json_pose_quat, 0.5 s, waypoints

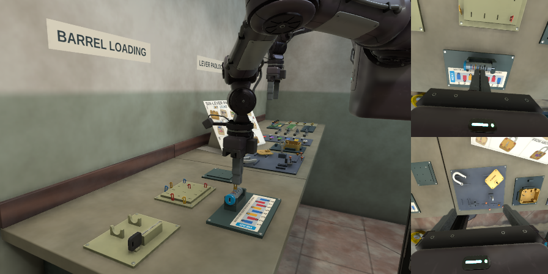R 417 -316 286, 0 0 -100, 0 -100 0, 110. L 391 213 84, 0 0 -100, -2 -100 0, 1. Base. Camera 185 856 325, 42 -89 -19, -90 -43 3
{"right": {"position": [0.417, -0.316, 0.286], "rotation": [0.001, -1.000, 0.000, 0.001], "gripper": 0.110}, "left": {"position": [0.391, 0.213, 0.084], "rotation": [0.002, 1.000, -0.008, 0.000], "gripper": 0.001}, "base": [0.000, 0.000, 0.000]}

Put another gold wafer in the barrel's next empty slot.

{"left": {"position": [0.391, 0.211, 0.080], "gripper": 0.000}}
